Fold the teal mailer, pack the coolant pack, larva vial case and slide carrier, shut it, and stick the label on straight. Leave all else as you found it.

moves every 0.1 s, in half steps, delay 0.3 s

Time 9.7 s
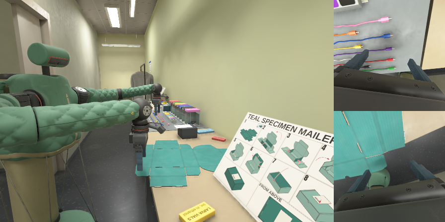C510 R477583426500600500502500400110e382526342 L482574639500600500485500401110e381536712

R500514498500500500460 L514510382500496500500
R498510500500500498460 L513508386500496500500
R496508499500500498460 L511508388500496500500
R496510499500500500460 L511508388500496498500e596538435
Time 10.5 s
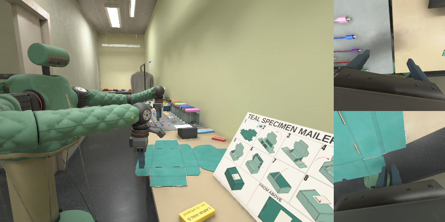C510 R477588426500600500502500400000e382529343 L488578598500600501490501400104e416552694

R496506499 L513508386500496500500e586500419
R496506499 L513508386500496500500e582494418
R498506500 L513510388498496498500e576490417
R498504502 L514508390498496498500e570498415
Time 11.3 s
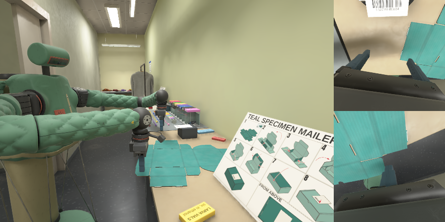C510 R477592425500600500502500400000e381530342 L495583550500600501496501400104e449553661

R497506503 L513508388498496498500e553486401
R497504503 L514510390498496500500e549504392
R497504503 L513518396500496500500
R498506502 L510544418
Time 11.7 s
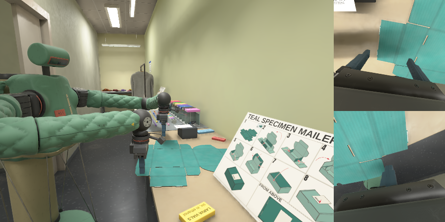C510 R477595425500600500502500400000e381531342 L499586527500600502499502400104e461551642

R500506502 L506566444498498498500
R499504504 L502564474
R497504503 L499544494
R497504503 L499528504
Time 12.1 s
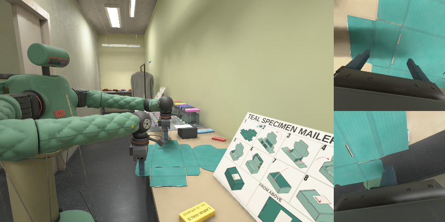C510 R477596425500600500502500400000e382531342 L502593507500600502501502400104e466555625

R498506502 L497528503500500500500
L497528503
hold
hold
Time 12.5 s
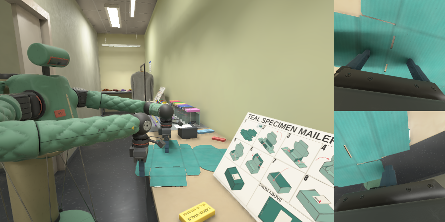C510 R477598425500600500502500400000e382532343 L502600505501600500502500400104e466559625

hold
hold
hold
hold
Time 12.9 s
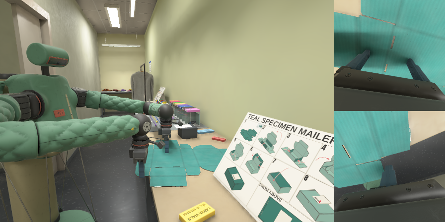C510 R477599425500600500502500400000e382532343 L502600505501600500502500400104e466559625

R501494504
hold
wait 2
R499508506 L497530503
R498518510 L498532502
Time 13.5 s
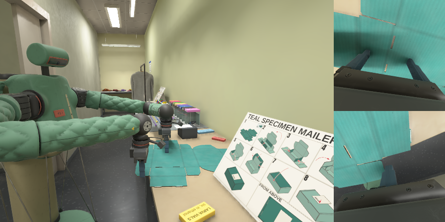C510 R477598426500600500502500400000e383532343 L502600505500600500502500400104e466559625

R499514514
R500504516
R499492514
R498486510
R498480510
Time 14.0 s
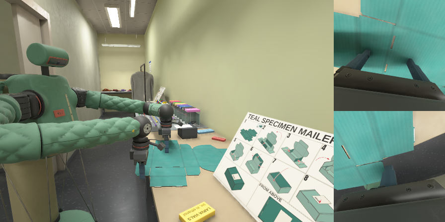C510 R477601427500600500502500400000e384534344 L502600505500600500502500400104e466559624

R497476512 L498532502
R499470514
R498466516
R499462522
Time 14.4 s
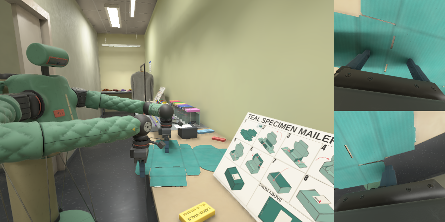C510 R477599428500600499501499400000e384533344 L502600505500600500502500400104e466559625

R498462526e519486508
R499464533e520486511
R498468536e524490513
R498476545e529494517
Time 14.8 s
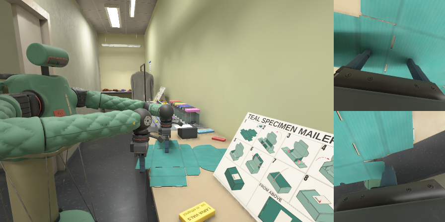C510 R477592430500600499502499400000e386530345 L502600505500600500502500400104e466559625

R498484557
R498494565
R499502567
R498514571
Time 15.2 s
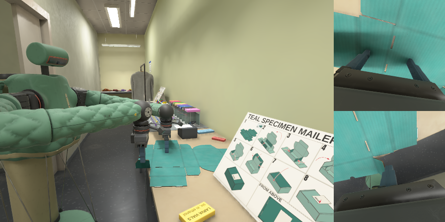C510 R477586437500600500502500400000e391528348 L502600505500600500502500400104e466559624

R499526569e550514534
R497540559e542514530
R498548545
R498546528
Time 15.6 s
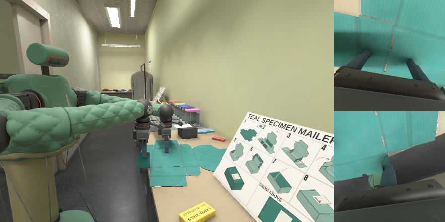C510 R477588451500600500502500400000e400529353 L502600505500600500502500400104e466559624

R498536516
R499518506
R500498500
R500474490
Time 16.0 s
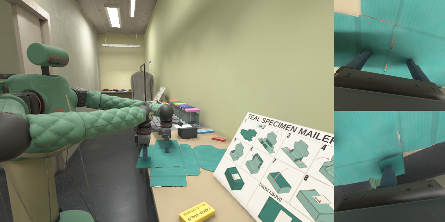C510 R476597459500600500502500400000e404533357 L502600505500600500502500400104e466559624

R499446477
R499430461
R502436447
R515456425e466480478
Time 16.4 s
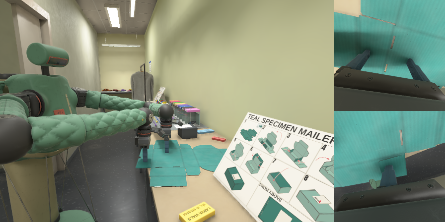C510 R477595458500600500502500400000e403531355 L502600505500600500502500400104e466559624

R531478415
R559498427
R584510453
R603516470e552510534
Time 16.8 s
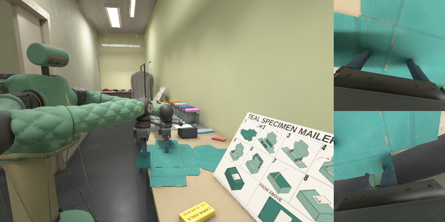C510 R479584445500600500502500400000e395527350 L502600505500600500502500400104e466559624

R604518476e555508539
R604518476e560510544
R602520476e559516546
R604516476e562512551
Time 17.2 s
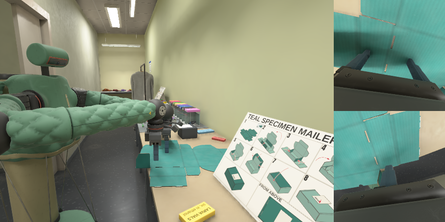C510 R497586435499600501502501400000e402528355 L502600505500600500502500400104e466558624

R603524478e563514555
R592540482e558524554
R573552486e549530548
R539538492e532522532
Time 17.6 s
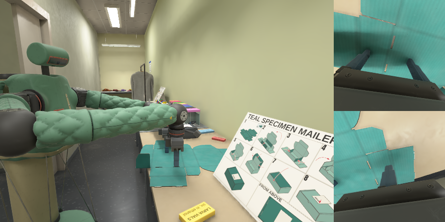C510 R518591430499600500502501400000e412530363 L502600505500600500502500400104e466559624

R513514497
R502498502
hold
hold
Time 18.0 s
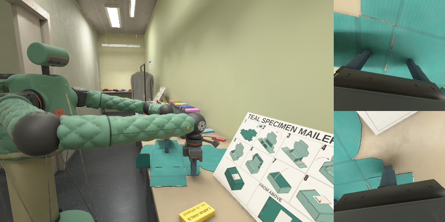C510 R530599427499600500502500400000e418533369 L502600505500600500502500400104e466559624

hold
R500500502
R500502502
hold
hold
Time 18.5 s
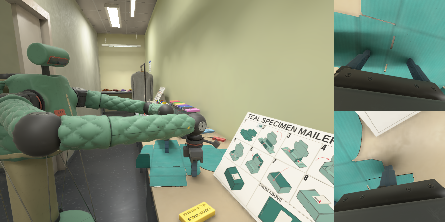C510 R530599427500600500502500400000e418533369 L502600505500600500502500400104e466559624

hold
R497504503
R499512506
R500510510
R500502516
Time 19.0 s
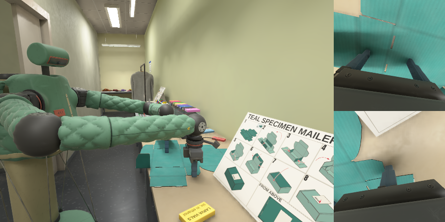C510 R530599427500600500502500400000e418534369 L502600505500600500502500400104e466559624

R498498516
R500492510
R498482510
R499474512
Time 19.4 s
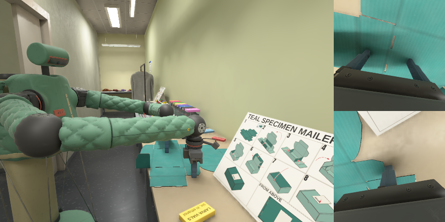C510 R530601428500600500501500400000e419534370 L502600505500600500502500400104e466559624

R498468516
R500466518
R499464524
R500464529e517488516
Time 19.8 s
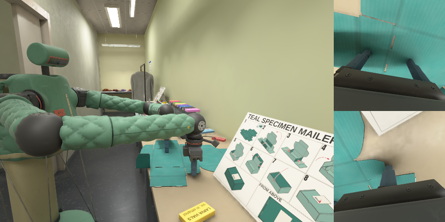C510 R530598429500600499501499400000e419533370 L502600505500600500502500400104e466559625

R498466534e518488518
R500470539e520492521
R499478549e521498523
R499488559e526504528
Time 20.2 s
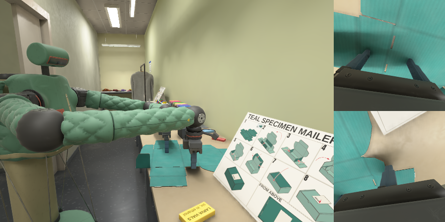C510 R530590432500600499501499400000e420529371 L502600505500600500502500400104e466559625

R499496567e529506533
R497500567e528502533
R496514571
R497524567
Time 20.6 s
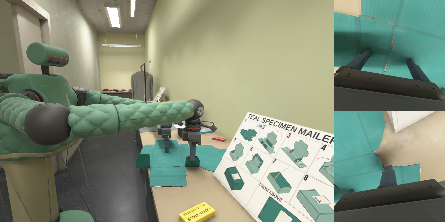C510 R530586442500600500502500400000e424528375 L502600505500600500502500400104e466558624

R499540559
R498550547
R498548528
R498538516
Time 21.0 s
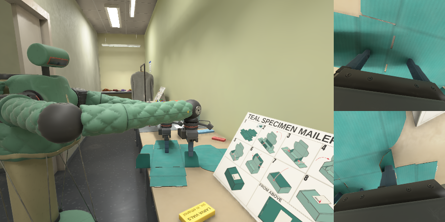C510 R530590455500600500502500400000e429530381 L502600505500600500502500400104e466559624

hold
R500500500
R498476489e500490500
R499448475e497476495 Le499510494
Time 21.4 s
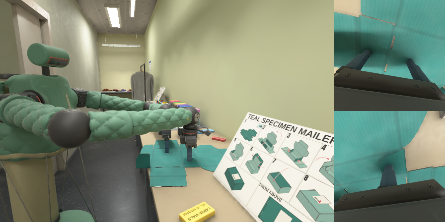C510 R530598460500600500502500400000e430534383 L502600505500600500502500400104e466559624

R501430459
R497432448
R489440438
R483448439
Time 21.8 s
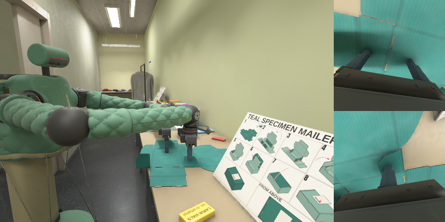C510 R530592457500600500502500400000e428529381 L502600505500600500502500400104e466558624

R486470462
R493488486
hold
R500498502
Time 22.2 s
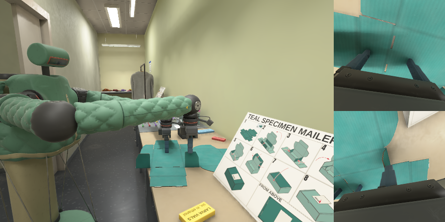C510 R528580445500600500502500400000e423526374 L502600505500600500502500400104e466558625

hold
hold
R462498512498500489540e480498479
R430504521499500477540e455500453
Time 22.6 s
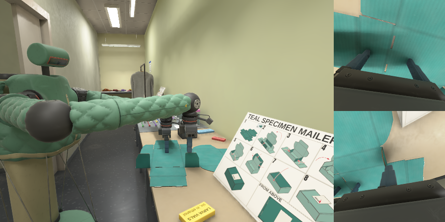C510 R528580445500600500502500400000e423526374 L502600505500600500502500400104e466558624

R420524519500500471540 L498532502
R434548512500500471540
R456568506499500477540
R476566505500500484540
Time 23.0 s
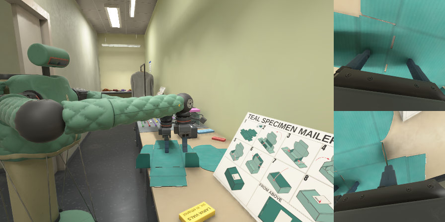C510 R519581447510599499502499400019e414526365 L502600505500600500502500400104e466558624

R489560504500500492535
R495546503e500522500
R498536502e505518505 L499522504
R500526502e508514508 L497512503
